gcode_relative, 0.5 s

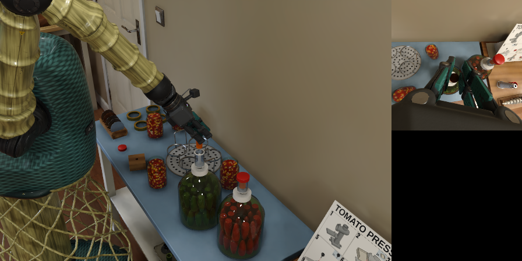R 597 1 1134, 54 23 -81, 39 -92 0, 20. Camera 837 -1118 1911, -19 81 -56, 98 22 -2

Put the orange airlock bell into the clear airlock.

G91 G1 X-1.0 Y-1.3 Z-19.7 A0.0 B0.0 C0.0 S0.0
